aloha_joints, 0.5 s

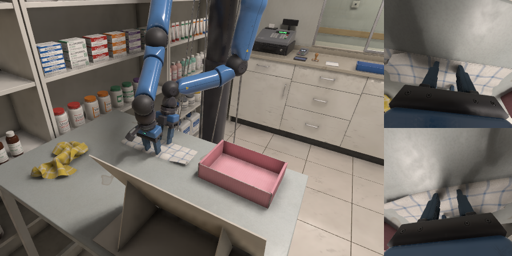R joints -26 38 25 5 -74 -157, 500 6 839, -21 -1 -98, 2 -100 0, 42. L joints -37 1 81 -9 -71 40, 415 4 840, 24 1 -97, -2 100 0, 43. Torso joints 836. Base. Camera 1174 551 1439, -76 -41 -50, -50 87 4
[-0.648, 0.018, 1.411, -0.159, -1.241, 0.703, 0.46, -0.447, 0.657, 0.439, 0.088, -1.288, -2.748, 0.45, 0.836, 0.000, 0.000, 0.000]

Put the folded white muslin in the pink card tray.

[-0.642, 0.023, 1.398, -0.158, -1.233, 0.698, 0.39, -0.447, 0.751, 0.219, 0.093, -1.163, -2.760, 0.40, 0.836, 0.000, 0.000, 0.000]
